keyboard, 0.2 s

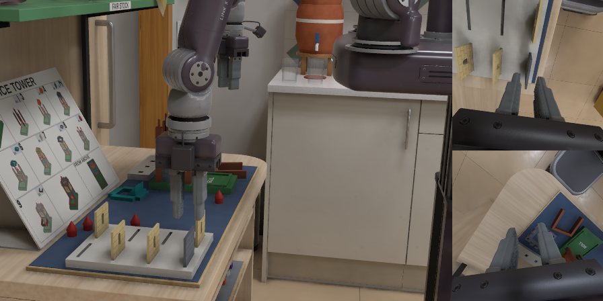R 12 258 1715, -1 100 0, 63 1 -78, 32. L -52 358 1019, 1 100 1, 98 -1 -20, 24. Base. Camera 467, 1 25 97, 100 -2 0

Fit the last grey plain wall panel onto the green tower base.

L> f5 s3 q1
